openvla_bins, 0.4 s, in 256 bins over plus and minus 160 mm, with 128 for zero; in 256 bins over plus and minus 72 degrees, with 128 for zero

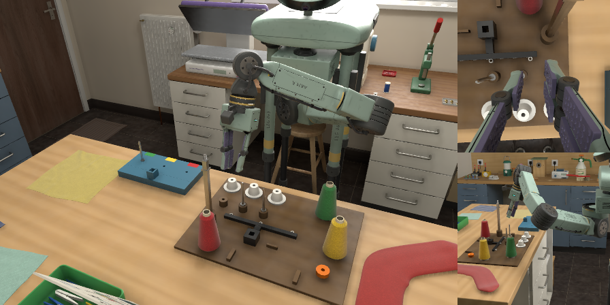R 12 27 931, -13 96 25, -88 -23 42, 24. Base. Camera 1576, -3 -85 -53

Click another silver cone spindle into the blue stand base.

140 146 129 127 126 128 51 128 128 128
